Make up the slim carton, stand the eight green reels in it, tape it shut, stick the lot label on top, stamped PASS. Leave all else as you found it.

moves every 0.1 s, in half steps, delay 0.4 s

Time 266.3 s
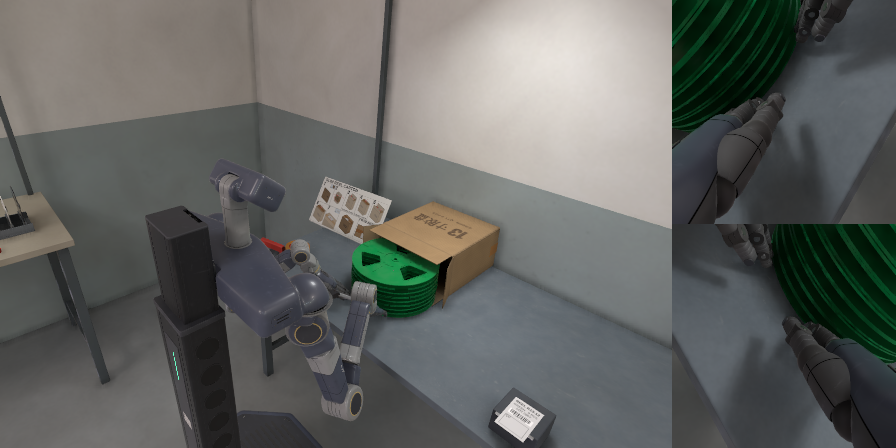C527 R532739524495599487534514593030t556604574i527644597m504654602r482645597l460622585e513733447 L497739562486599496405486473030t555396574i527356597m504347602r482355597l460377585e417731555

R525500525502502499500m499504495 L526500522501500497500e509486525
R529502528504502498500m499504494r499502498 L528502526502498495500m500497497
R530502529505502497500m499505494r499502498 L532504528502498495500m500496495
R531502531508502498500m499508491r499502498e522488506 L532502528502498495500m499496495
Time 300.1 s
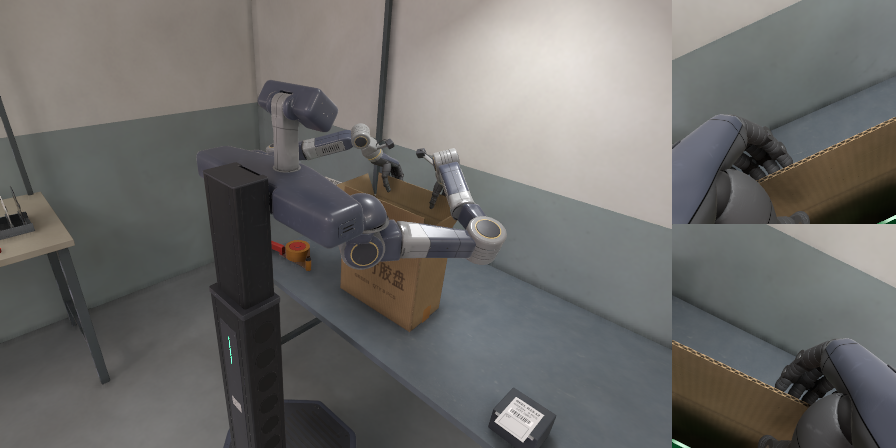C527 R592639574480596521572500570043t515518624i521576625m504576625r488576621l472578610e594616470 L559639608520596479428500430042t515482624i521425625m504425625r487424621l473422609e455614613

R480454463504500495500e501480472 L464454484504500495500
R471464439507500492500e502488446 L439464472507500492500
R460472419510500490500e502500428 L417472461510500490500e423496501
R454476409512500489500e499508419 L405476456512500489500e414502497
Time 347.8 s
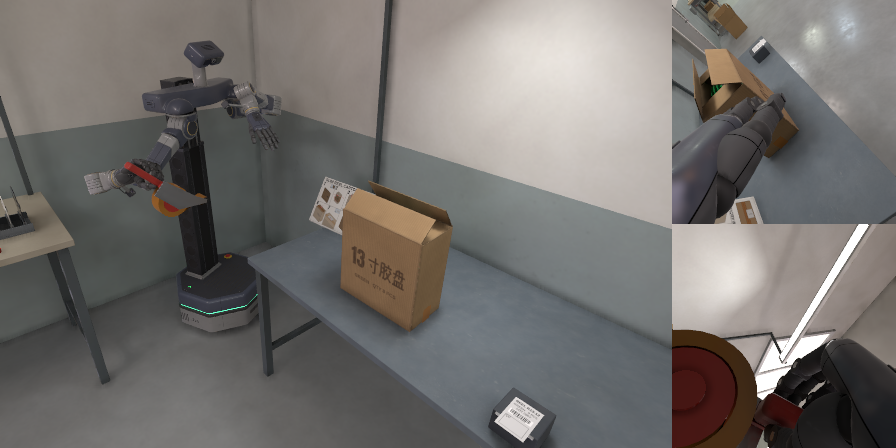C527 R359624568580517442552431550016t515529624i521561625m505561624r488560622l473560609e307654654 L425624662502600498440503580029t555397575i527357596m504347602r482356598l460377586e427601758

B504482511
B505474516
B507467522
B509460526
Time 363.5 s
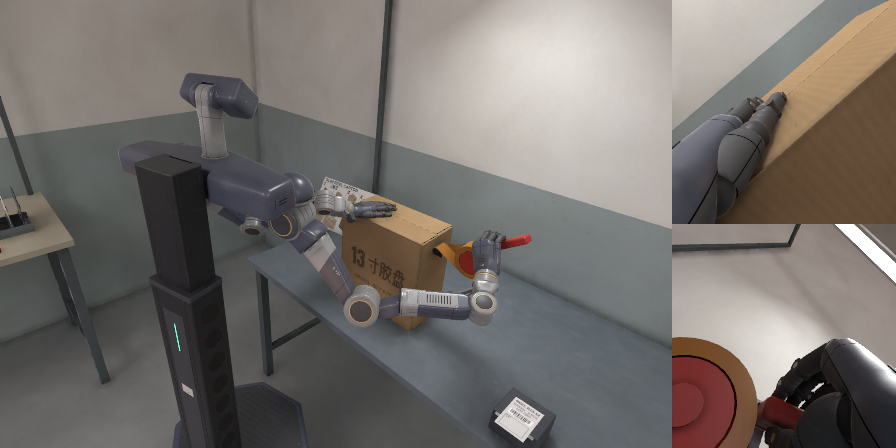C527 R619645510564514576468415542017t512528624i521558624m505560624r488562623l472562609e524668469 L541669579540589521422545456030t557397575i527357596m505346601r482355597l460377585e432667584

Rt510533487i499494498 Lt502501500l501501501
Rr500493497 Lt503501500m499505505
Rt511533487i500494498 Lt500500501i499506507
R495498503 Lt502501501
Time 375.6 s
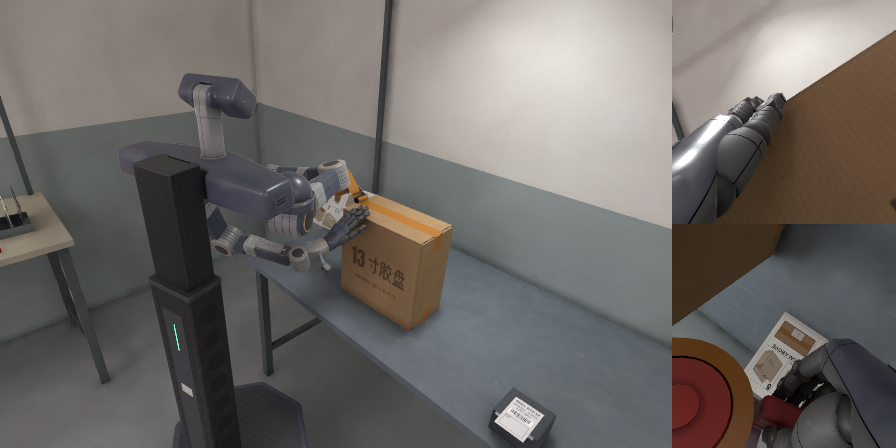C527 R497655637581489557516599496017t515528625i521560625m504561625r487563622l473563609e504615565 L529674571580537548467593483029t555396574i527357597m504347602r482355597l460377585e409684577

R512560489476500477500e473536508 Ll501513512
R515564485473500476500e473538506
R516562484475500475500
R517558481477500479500
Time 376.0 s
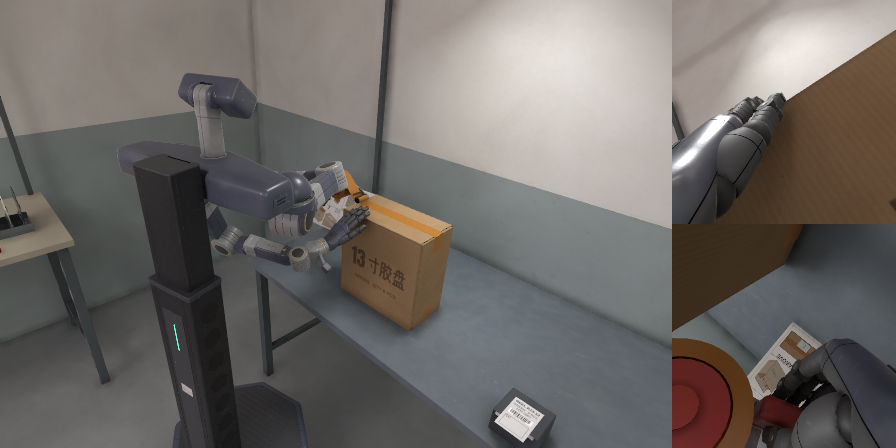C527 R498662637580487559525596486017t515528625i521559625m504561625r487563622l473563609e502617566 L529674571580537548467593483029t555396574i527357597m504347602r482355597l460377585e409684577

R515550485481500483500
R512542489487500489500l499494498 Ll501513511
R508534493493500495500t505531488
R507526496497500499500
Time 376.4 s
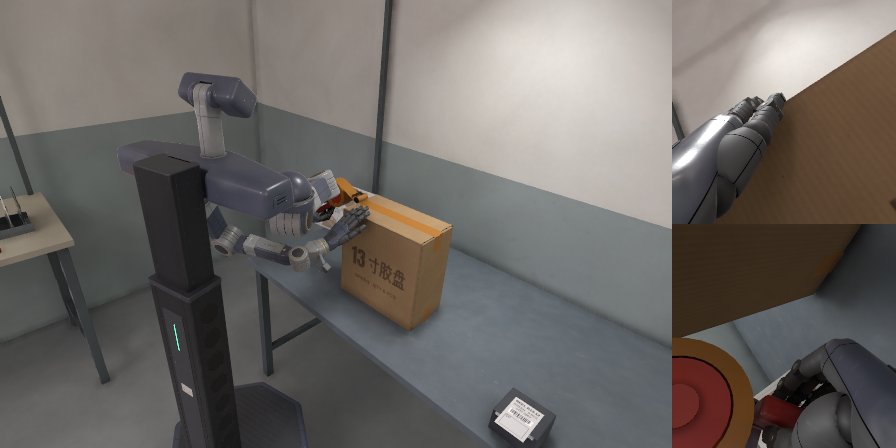C527 R501677633577484562546582465017t515528625i521559625m504561625r487563622l473563609e494628567 L529674571580537548467593483029t555396574i527357597m504347602r482355597l460377585e409683577

R504524495500500500500i500497499l500494499
R504524495501500502500t507532488 Ll500514512
R504530498
R506532499r501491497 Ll500514512
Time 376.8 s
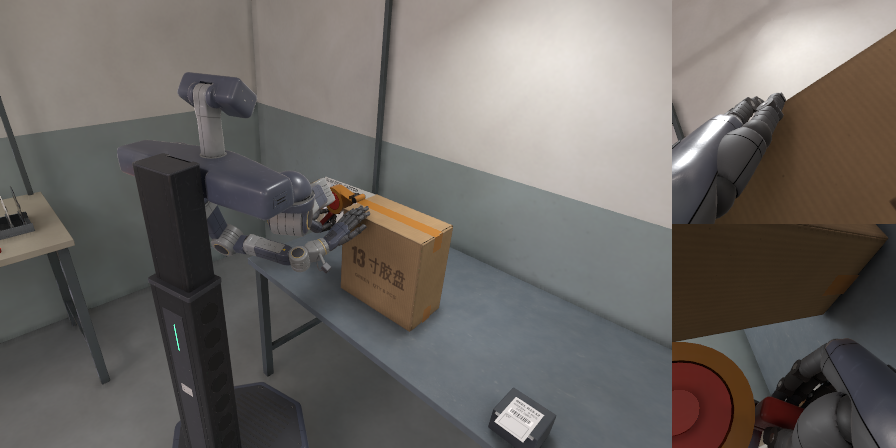C527 R502685632575483564552574458017t514528625i521559625m504561625r487563623l472564609e490634567 L529674571580537548467593483029t555396574i527357597m504347602r482355597l461377585e409683577

R505532497m500493497 Ll499514512
R505530497t508532488
R504526498 Ll499514513
R503516501
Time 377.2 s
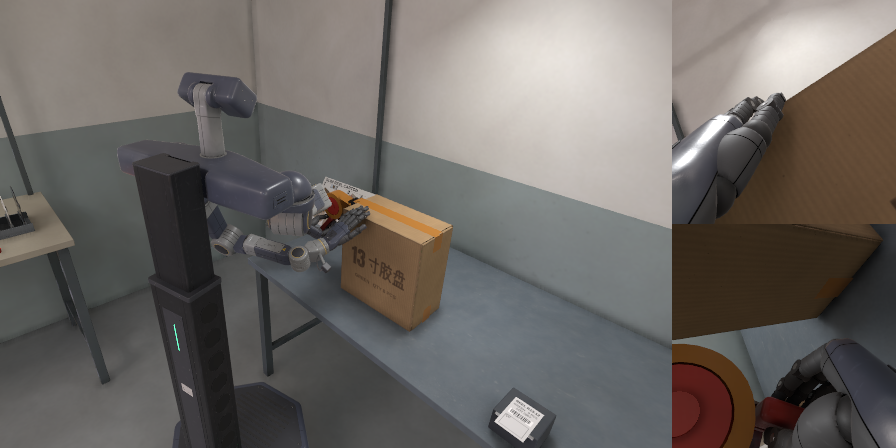C527 R502692632575483564553573457018t513528625i521559625m504561625r487564623l472565609e487639566 L529674571580537548467593483029t555396574i527357597m504347602r482355597l461378585e409683577

R500502504 Ll500514512
R498488505t509532488 Ll500514512
R500472504t508531488i499496498
R503458501503502501500e515466510
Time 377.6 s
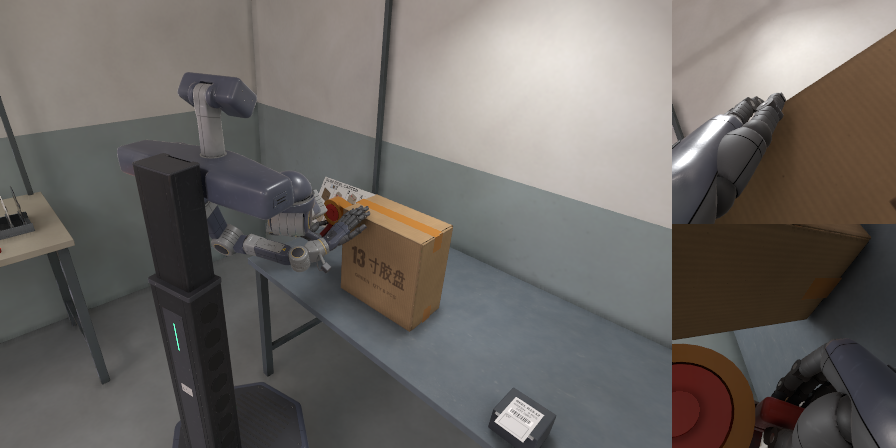C527 R502698632575483564553573457018t514528625i521559625m504561625r487563623l472565609e484643565 L529674571580537548467593483029t555396574i527357597m504347602r482355597l460377585e409683577

R506448499503502501500i500495498
R507446496l500494499
R509446495 Ll500513512
R509448495
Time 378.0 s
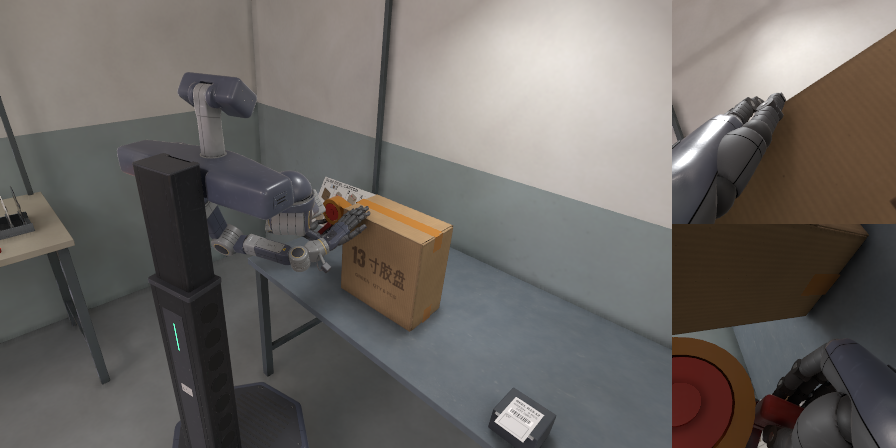C527 R501693633575483564553573457017t515529624i520560625m504562625r487563622l472563609e484640566 L529674571580537548467593484029t555396574i527357597m504347602r482355597l460378585e409684577

R509450495508502507500
R507452496514502513500l500494498
R504452500521500521500
R497450504525500525500t505530489i499494499 Ll499513512
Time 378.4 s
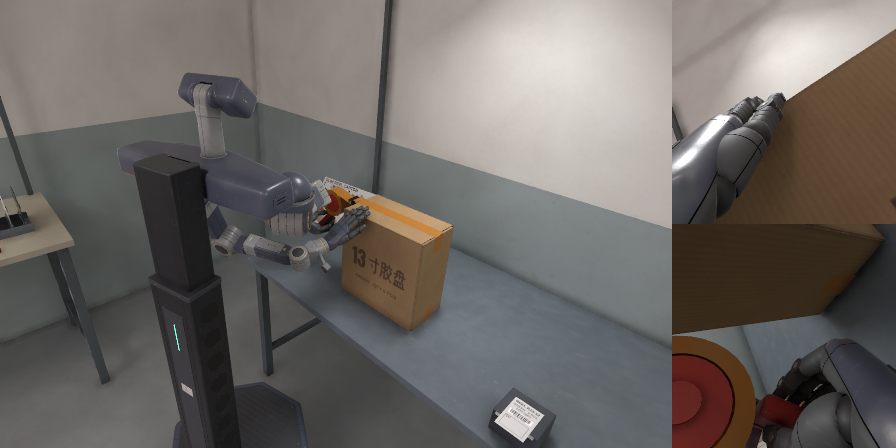C527 R501683633575483564553573457017t516529624i521560625m504562625r487563622l472563609e489633567 L529674571580537548467593484029t555396574i527357597m504347602r482355597l460377585e409684577

R496448505530500529500l500495499
R496446505533500530500i499494498e539458492 Ll500513512
R497442504533500530500t505530488e541456487 Ll500513511e500500500
R499440503531500531500e543462483 Ll500514512
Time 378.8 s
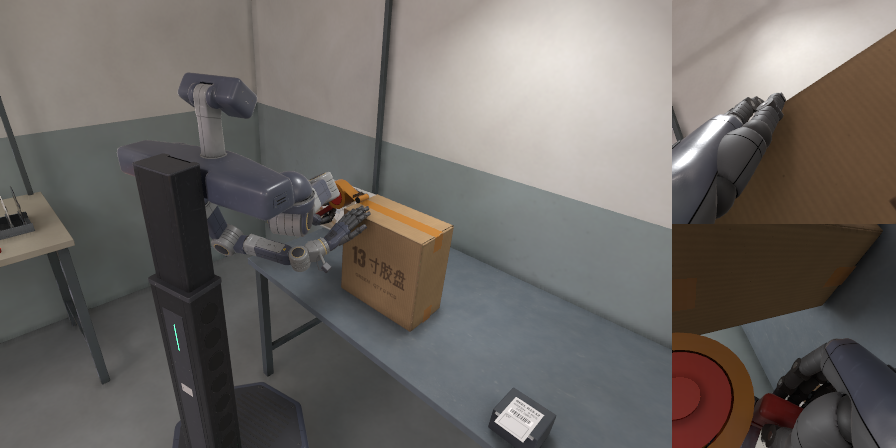C527 R502674633577485562545582464017t517529624i521560625m504561625r488562622l472562608e495627567 L529674571580537548467593483029t555396574i527357597m504347602r482355597l460377585e409684577

R501436502533500530500e546462479 Ll500513511
R500438500533500530500t505531488
R502434499533500530500
R503434496531500531500
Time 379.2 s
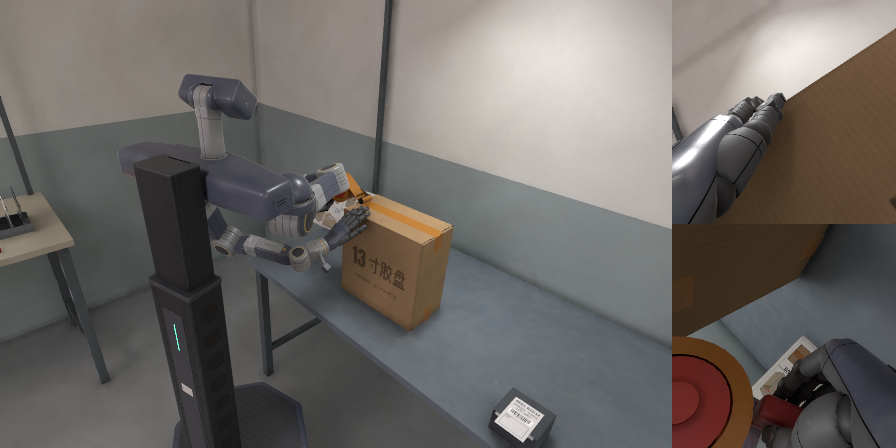C527 R501662634580488559527595484017t516528625i520560625m504561625r488562622l472562609e503618565 L529674571580537548467593483029t555396574i527357597m504347602r482355597l460378586e409684577

R506434494531500531500l500494499 Ll500513512
R509436491533500530500
R511436487533500530500e546478463
R516438484533500530500i500496499
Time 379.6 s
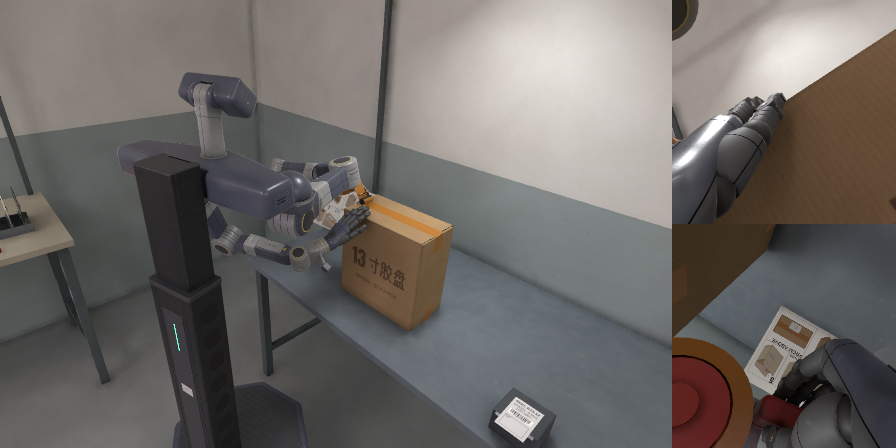C527 R501646633582493557503600508017t515528625i520560625m504561625r488562622l472562609e514609559 L529674571580537548467593483029t555396574i527357597m504347602r482355597l460377585e409683577

R521440479533500530500
R524442478533500530500
R525444475531500531500i500495499
R528448473531502531500 Ll500514512
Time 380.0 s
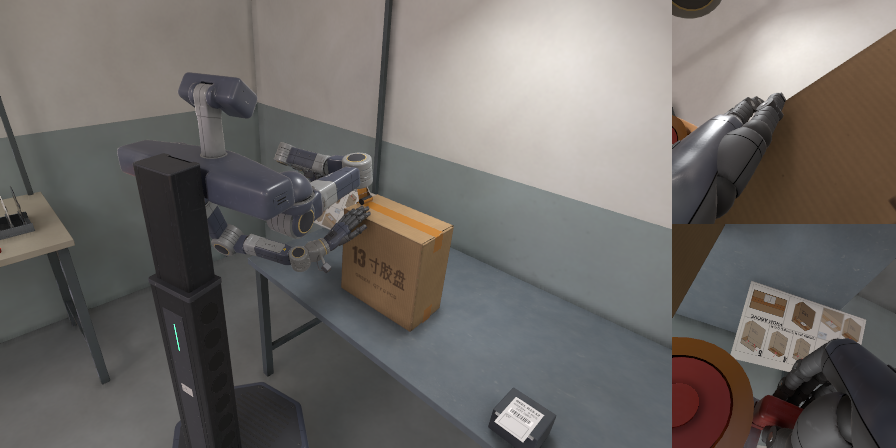C527 R503632631583498556481593530017t515528625i520560625m504561625r488562622l472562609e524605551 L529674571580537548467593483029t555396574i527357597m504347602r482355597l460377585e409683577

R531452469533502530500
R534454466533500530500i500495498l501494498
R537458464531500531500e545526432
R541462462531500531500e539532430 Ll500514512
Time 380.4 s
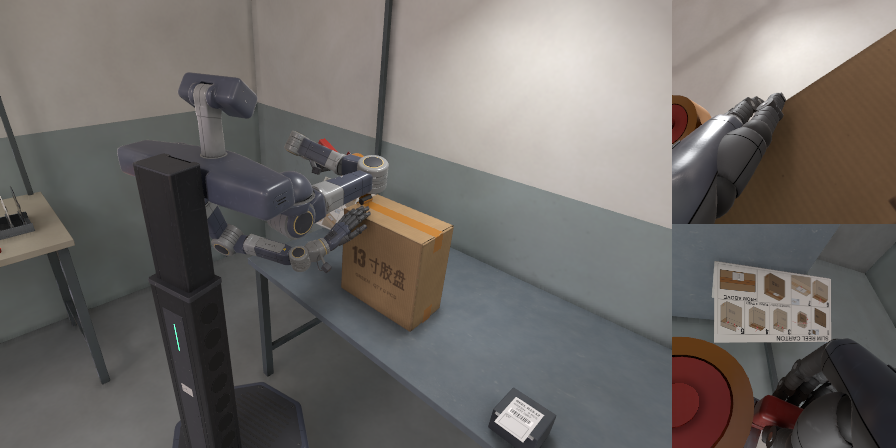C527 R509620625583504556463578549017t515528625i521560625m504561625r488562622l472562609e535605540 L529674571580537548467593483029t555396574i527357597m504347602r482355597l460377585e409683577

R541466459533500530500l500495499e536544428
R543472458531500531500
R545474457530500529500
R545474457529502528500t504530488
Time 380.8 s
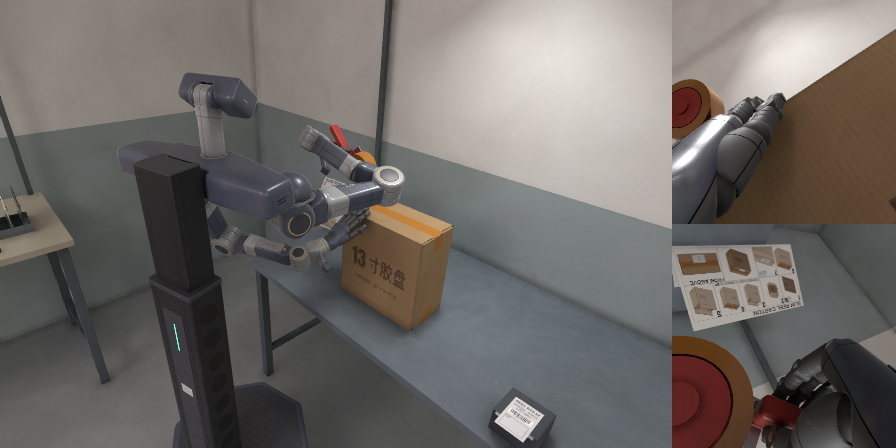C527 R515611618581508558449559563017t516528625i521560625m504561625r488562622l473562609e542608530 L529674571580537548467593483029t555396574i527357597m504347602r482355597l459377585e409684577

R544472455526502527500t502529489i499492498m501492497l501496499
R546464454524500523500t494524490i499481494m501490495r500498499l500501501 Ll501514513
R550462450519500517500t489519492i500477493
R552460446513502511500t488519491i500477492r500498499 L499516503
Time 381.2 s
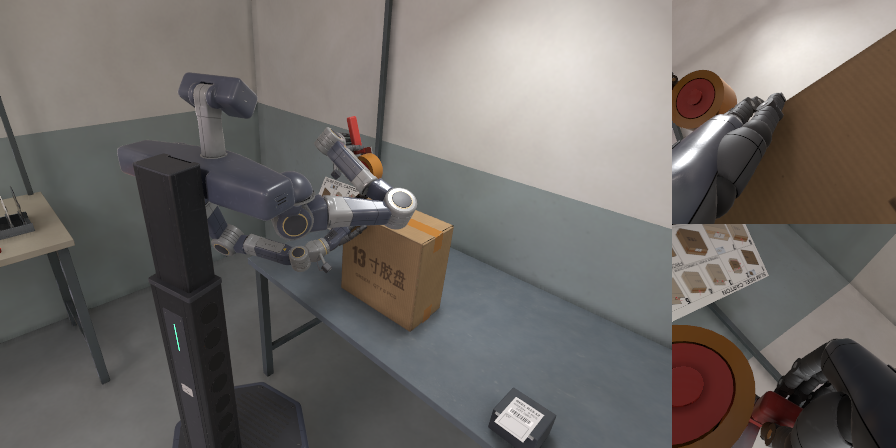C527 R526604607579513560439527574014t524535623i521566626m504561625r488557621l473558608e549622510 L529674571580537548467593483029t555396574i527357597m504347602r482355597l459378585e409683577

R550462450508502507500 L490510503489502506500
R546466454505502504500t489523490i500481493e500502450 L479500503488502511500l501514512
R535470465i500484495e501496461 L456484504483502519500l501513511
R526474472500500500500e500496475 L435466506478504526500l500512510
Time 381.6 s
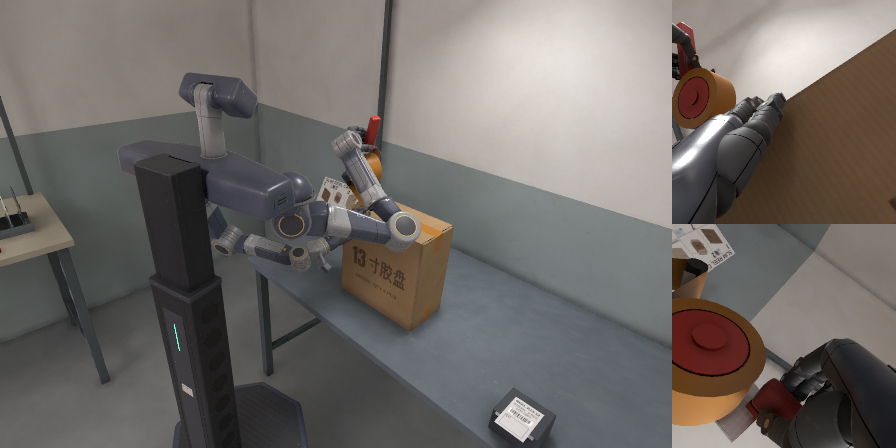C527 R536596596577515562437507577014t524535623i520566626m504561625r488556620l473559609e550630497 L529674571580537548467593483029t555396574i527357597m504347602r482355597l459377585e409684577

R519478476t491526490e499494478 L421448505475504530500l499509507
R516478475499500498500 L417438502477504533500l499502502
R518478474t490526489i500485495 L419438499480506534500l500490492
R520480475499502498500 L424442499481508536500l499488489
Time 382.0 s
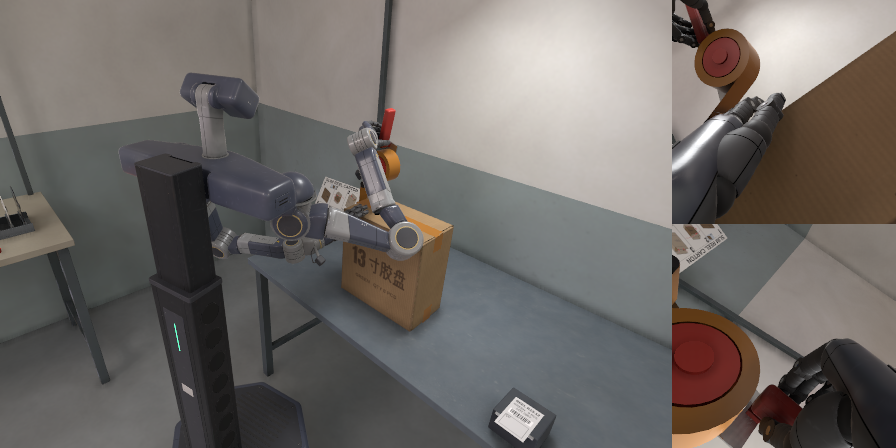C527 R545591588577516562437504577015t521532624i520564625m504560624r488557620l473559609e549630490 L523672571575550544455587478029t555396574i527357597m504347602r482355597l462384592e403686575

R520480478498502496500t489526489 L426446498483506535500l499490490e550468554
R516482480 L430452497483506532500
R509486484497500499500 L446464498487504523500
R503490489 L464476497493504516500
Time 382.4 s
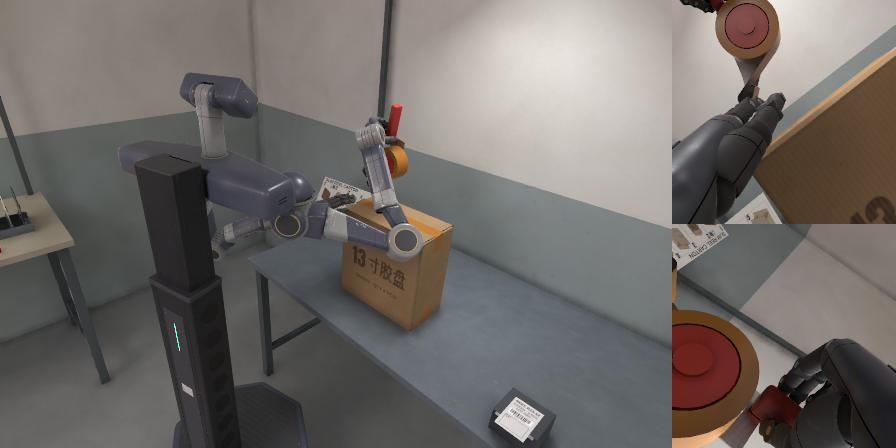C527 R550586583577516562437505577015t520532624i520564626m504561624r488557620l473559609e549629484 L503659571558576529432565467029t555396574i527357597m504347602r482355597l461382591e401686577

R501492493t489526489r501495498 L481486499
L493494499499500503500
hold
R496498500
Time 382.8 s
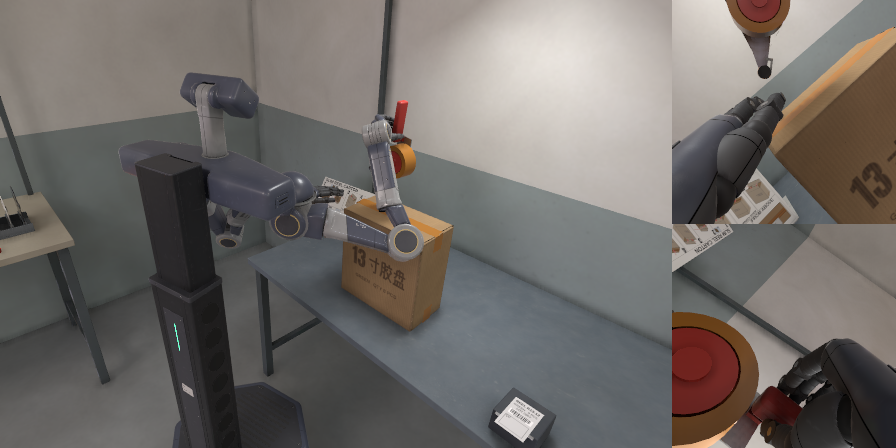C527 R554583579577516561437507577016t519532624i520564626m504561624r488558621l473559609e549628482 L491651571544587520420549465029t555396574i527357597m504347602r482355597l460377585e410679585

L497500499
hold
R493498499 L497500499
R490496499 L500500500
R490496499
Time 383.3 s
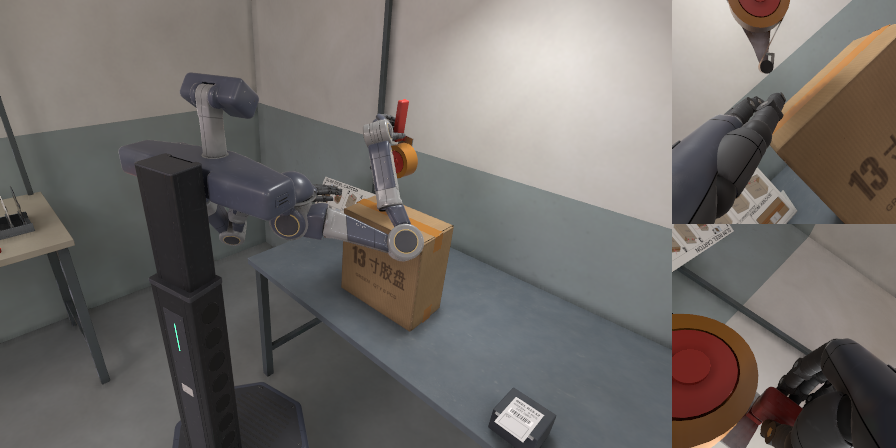C527 R554583579577516561437507578016t518531624i520563625m504561624r488558620l473559609e549628482 L491651570543588519419547465029t555396574i527357597m504347602r482355597l460377585e412678586

Rt488527488i500487495m500492496 L497500499
hold
hold
hold
B500503498
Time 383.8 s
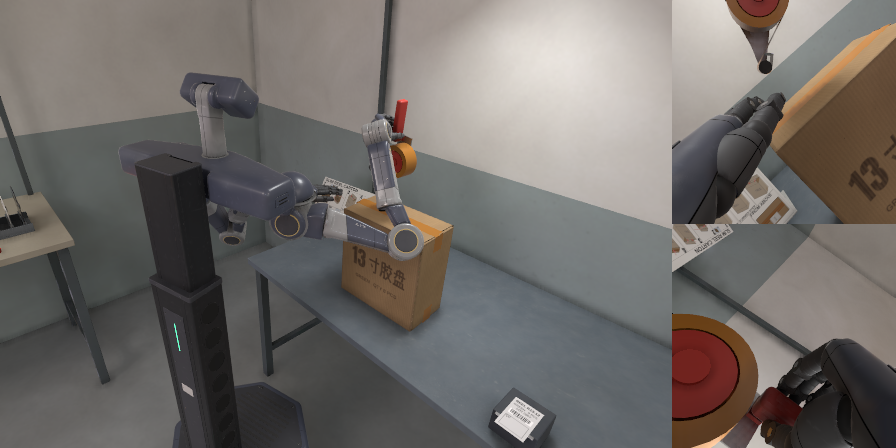C527 R553583579577516561437507578016t518531624i520563625m504561624r488558621l473559609e549627482 L491651571543588520419547464029t555396574i527357597m504347602r482355597l460377585e412678586

B500510493
B500520486
B500529480
B500536474
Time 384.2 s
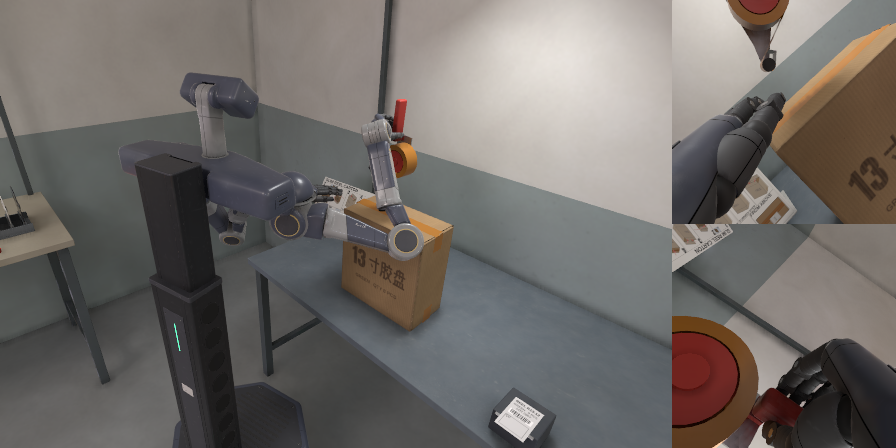C527 R553583579577516561437507578016t517531624i521563625m504561624r488559621l473559609e549627482 L491651571543588520419547465029t555396574i527357597m504347602r482355597l460377585e411678586

B500543469
B501550464
B501556460
B501560457
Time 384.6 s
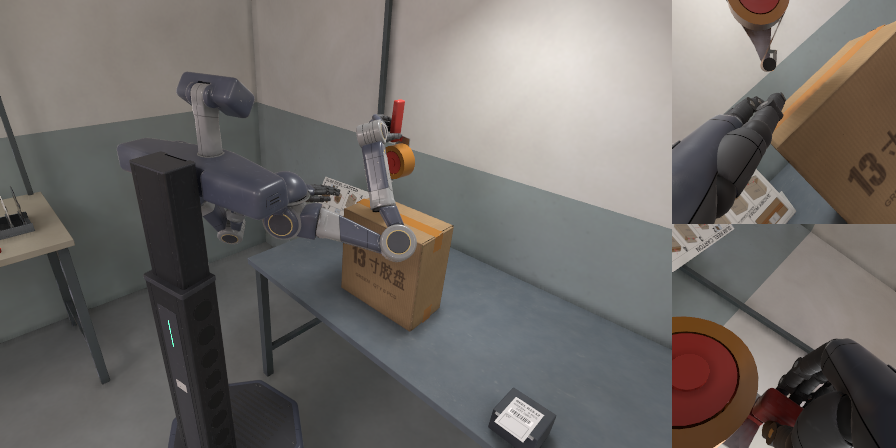C527 R549583578580516558441506580016t517531624i521563625m504561624r488559621l473559609e537627481 L486651572544588518418547468029t555396574i527357597m504347602r482355597l460377585e406679592

B501564454
B502567452
B502568451
B502569450
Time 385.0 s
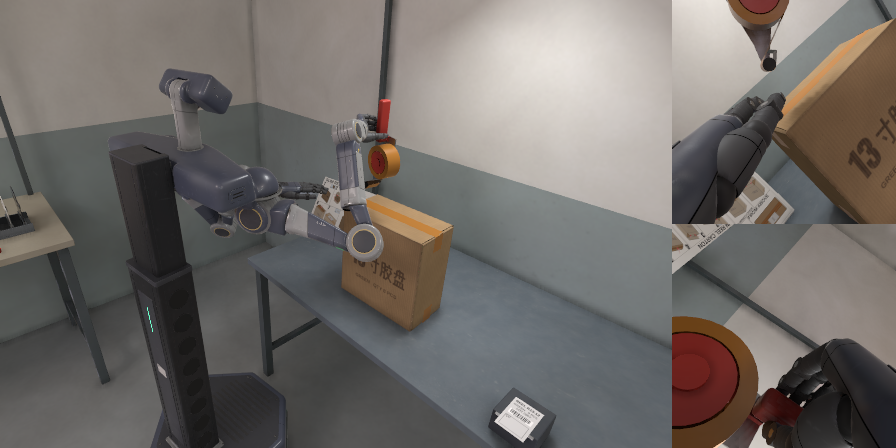C527 R537583575586516548451507587016t517531624i521563625m504561624r488559621l473559609e514627481 L474651577546588512415547478029t555396574i527357597m504347602r482355597l460377585e397679607

B502568451
B502567452
Ri500488496r501493497 B502564454
B501560457
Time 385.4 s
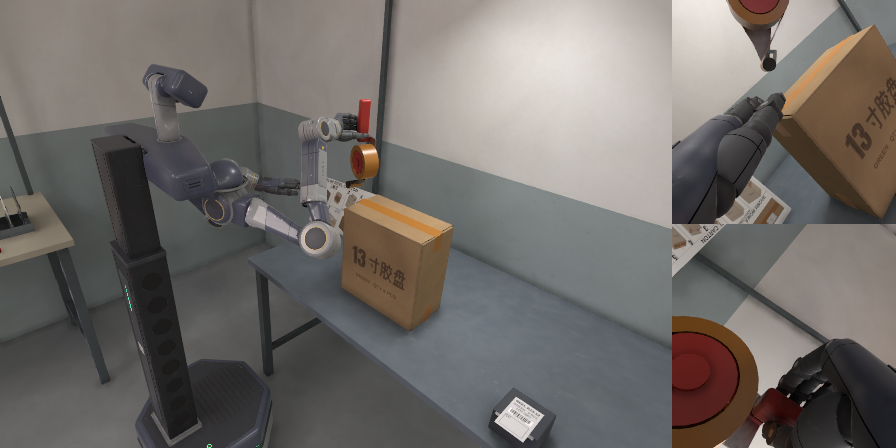C527 R521583575592516535464507593016t517531624i521563625m504561624r488559621l473559609e484627484 L460651585547588505412547491029t555396574i527357597m504347602r482355597l460377585e388679627

B501555460
B501549464
B500542469
B500535475
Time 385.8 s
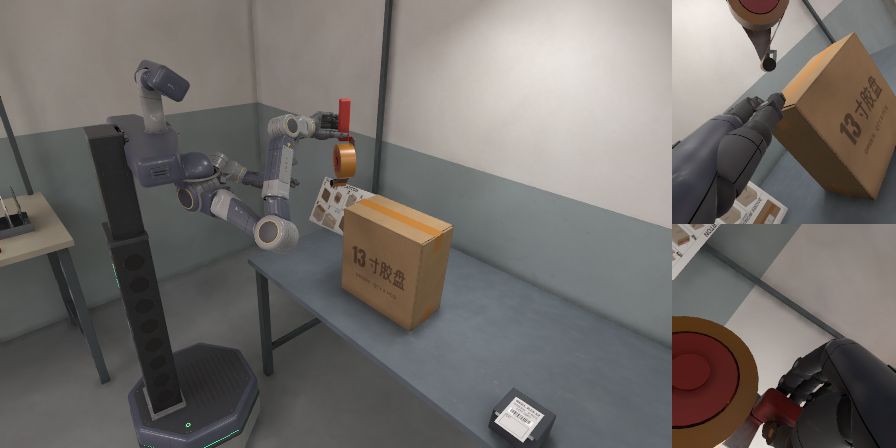C527 R506583576597516521478507597016t517531624i521563625m504561624r488559621l473559609e457627492 L447651596547588498412547504029t555396574i527357597m504347602r482355597l460377585e382678647

B500527481
B500519486
B500510492
B500506496
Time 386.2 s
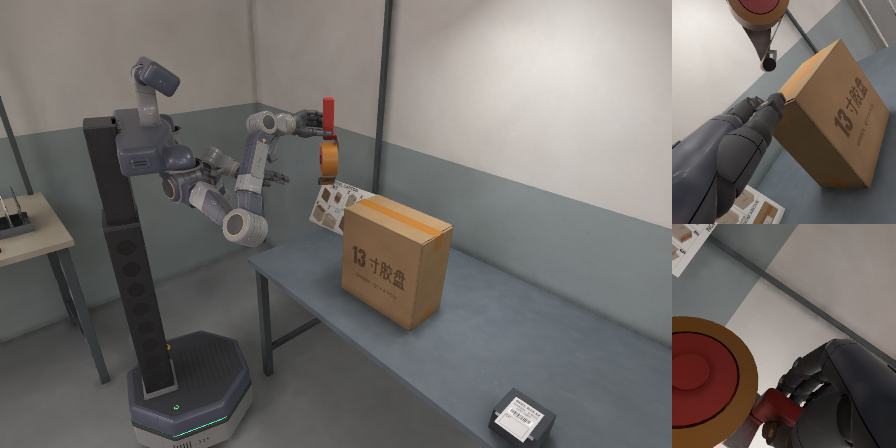C527 R496583579598516510488507599016t517531624i521563625m504561624r488559620l473559609e439627499 L439651604547588493413547513029t555396574i527357597m504347602r482355597l460377585e380678660

B500513491
B501528480
B502542470
B502552464
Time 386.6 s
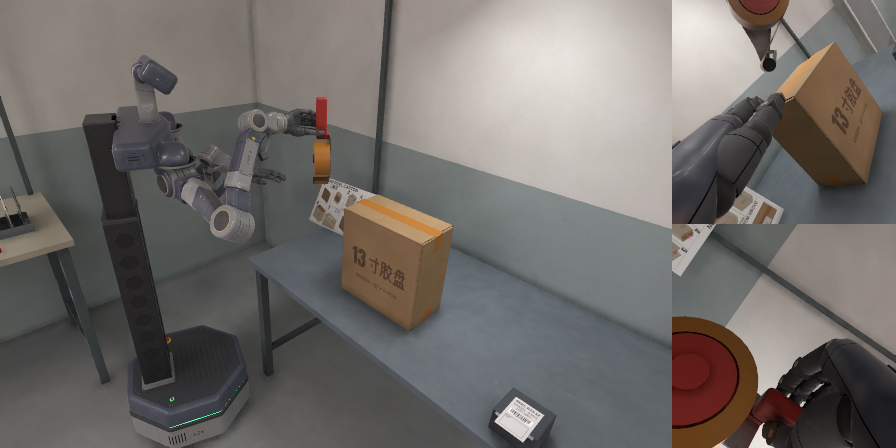C527 R492583580599516507492507599016t517531624i521563625m504561624r488559620l473559609e434627501 L436651607547588492413547516029t555396574i527357597m504347602r482355597l460377585e379678664

B502557461
B502556461
R501500490500500500500 B502549464
B502538472
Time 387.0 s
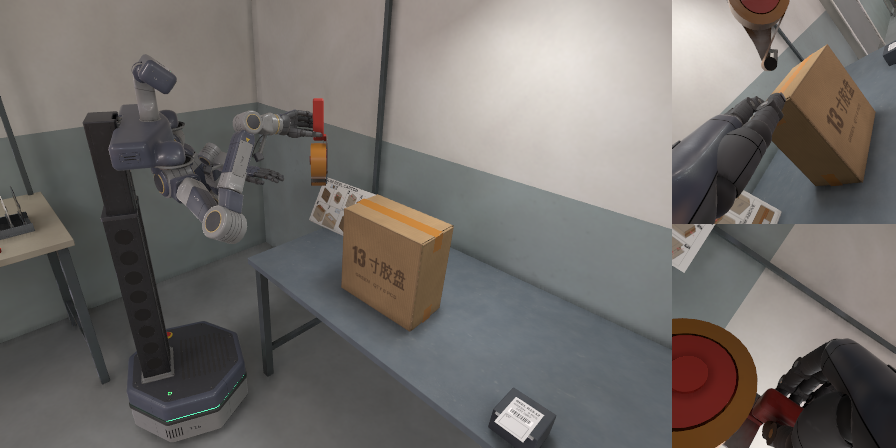C527 R489583579599516502497506600016t516531624i521563625m504561624r488559620l473559609e426627506 L434651610546588490414547521029t555396574i527357597m504347602r482355597l460377585e379679672

B501524482
B500510492
B500506495
B501511492
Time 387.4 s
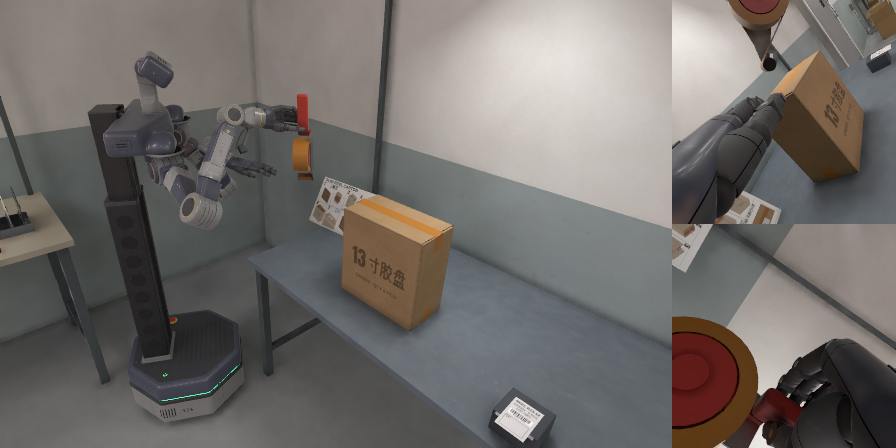C527 R476583588598516489510507599016t516531624i521563625m504561624r488559620l473559609e403628522 L426651625544588483418548532029t555396574i527357597m504347602r482355597l460377585e380678693

B501521485
B502530479
B503539473
B503546468
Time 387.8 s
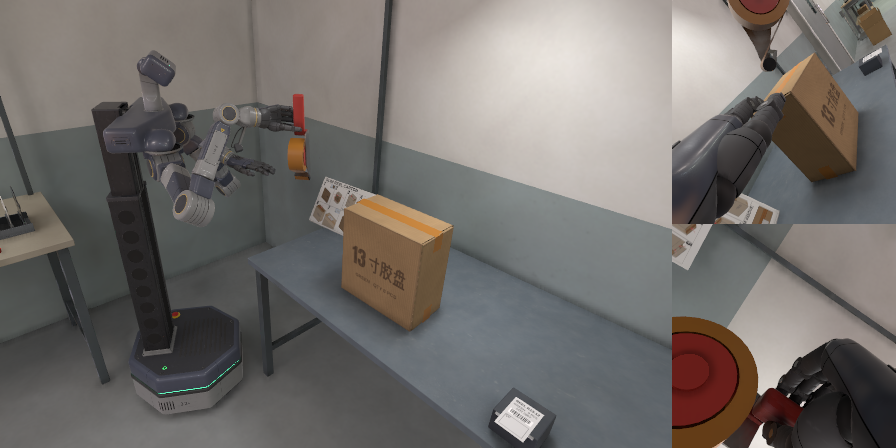C527 R474583587598516486513506599016t516531624i521563625m504561624r488559620l473559609e400628525 L425651627544588482419547534029t555396574i527357597m504347602r482355597l460377585e381678696

B504552463
B505557459
B506561455
B506564453
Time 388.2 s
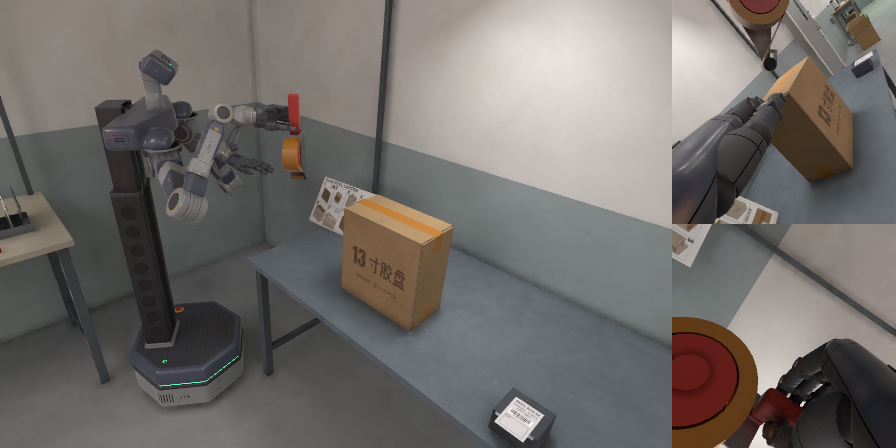C527 R469583591597516481518507598016t516531624i521563625m504561624r488559620l473559609e393627532 L423651633543588480421547539029t555396574i527357597m504347602r482355597l460377585e383679704

Ri500488497m501492497r501493496 B506567452
B506569451
B506569450
Rr500494497 B506567451
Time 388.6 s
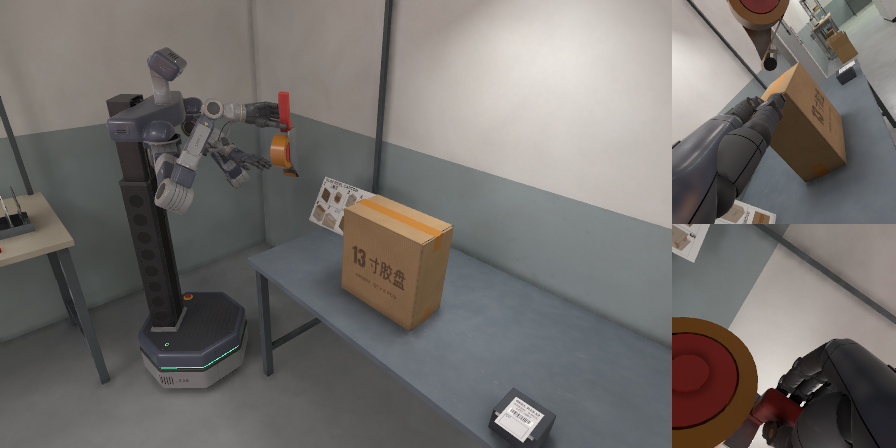C527 R461583599594516469531507595016t516531624i521563625m504561624r488559620l473559609e377627550 L420651646540588475426547548029t555396574i527357597m504347602r482355597l460377585e389679722

R498498501m501492497r500495498l498499500 B506565453
B506562456
B505557459
Rl500501500 B504552462
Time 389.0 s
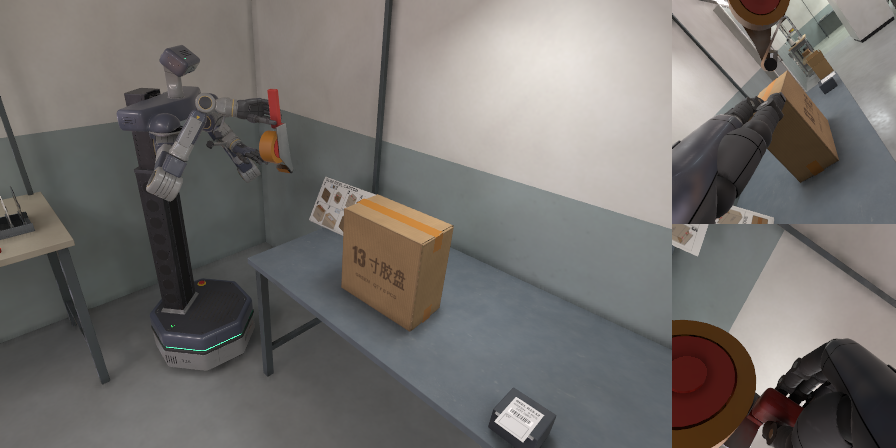C527 R450583612587516453546507588016t516531624i521563626m504561625r488559620l473559609e358627580 L418651665535588468436547560029t555396574i527357597m504347602r482355597l460377585e402679746

B503546467
B503539472
Rm500492497l501499500 B502530478
B502522483
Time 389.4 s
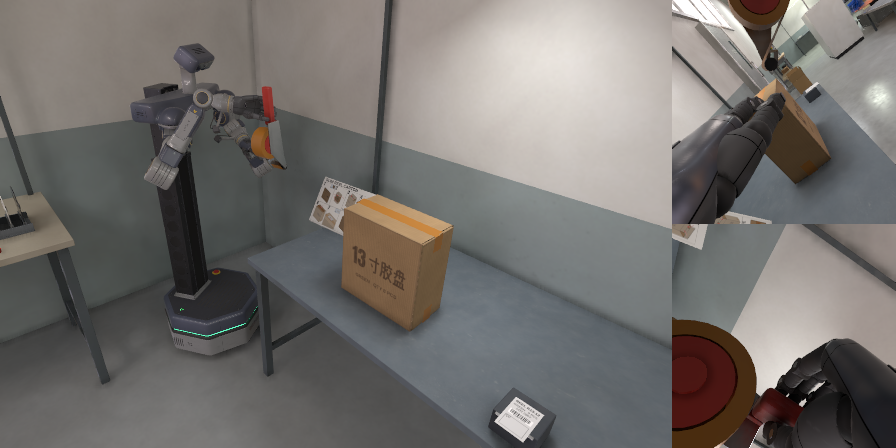C527 R444583622580516442558507581016t516531624i521563626m505562625r488560620l471558609e349628602 L419651680530588464444547568029t555396574i527357597m504347602r482355597l460377585e413678762

B501514490
hold
hold
hold
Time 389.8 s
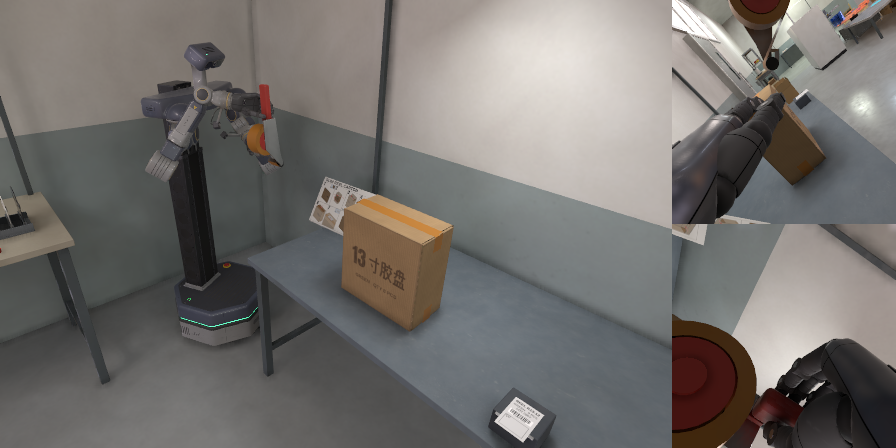C527 R441583629575516436564507577016t516531624i521563626m505562625r488560620l472560609e345628613 L421651688528588461449547572029t555396574i527357597m504347602r482355597l460377585e419678768

hold
hold
hold
hold
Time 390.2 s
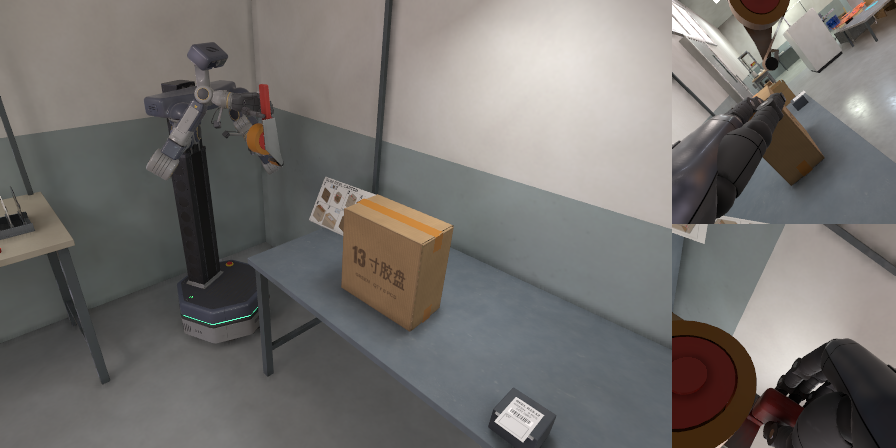C527 R440583630574516435565507576016t516531624i521563626m504562625r488560620l472559609e344628616 L421651689527588461451547573029t555396574i527357597m504347602r482355597l460377585e421678770

hold
hold
R495510503500498500500 L506498515
R492528507500494500500 L518498533500498500500
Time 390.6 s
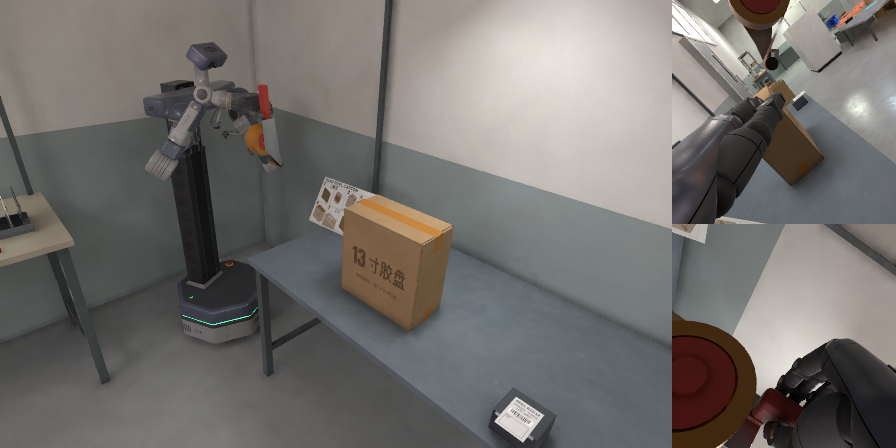C527 R440583630574516435565507576016t516531624i521563626m504562625r488560620l472559609e344627616 L421651689527588461451547573029t555396574i527357597m504347602r482355597l460377585e421679770

R489556509498490501500 L532496558
R483580507498486501500 L546494580501496502500
R479596507500484500500e460606540 L556494593501494502500
R479604507501482502500e458608553 L558496596
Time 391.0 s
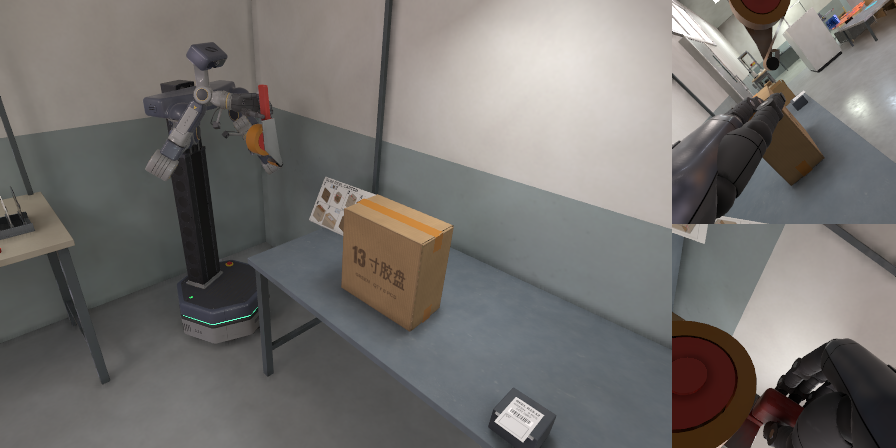C527 R440585629575516436564506577016t515531624i521563626m504562625r488560620l472559609e343631617 L422651691527588461451547573029t555396574i527357597m504347602r482355597l460377585e421680773

R478606505499480503500e463604566 L558496598503496501500
R479604507499480503500t491526489i499487496l501498499e465598574 L561494599503494501500
R479604507501482502500e472588582 L561494599501494502500
R481604506499482503500e478580585 L558496598501494502500
